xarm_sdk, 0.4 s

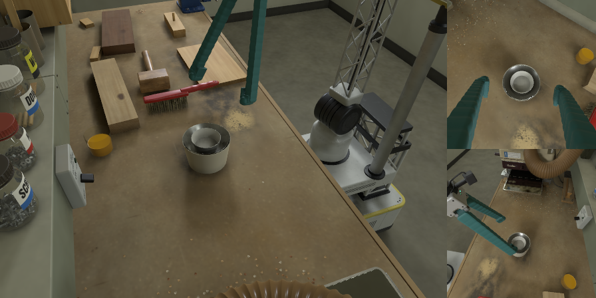R 654 188 238, 38 22 -90, 51 -86 0, 160. Camera 911 955 775, -24 -68 -69, -94 33 0
arm.set_servo_cartesian([653.8, 187.9, 237.8, 180.0, -26.0, 30.8])
arm.set_gripper_position(715)

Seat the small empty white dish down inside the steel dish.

arm.set_servo_cartesian([653.2, 188.5, 237.8, 179.9, -25.7, 30.8])
arm.set_gripper_position(850)
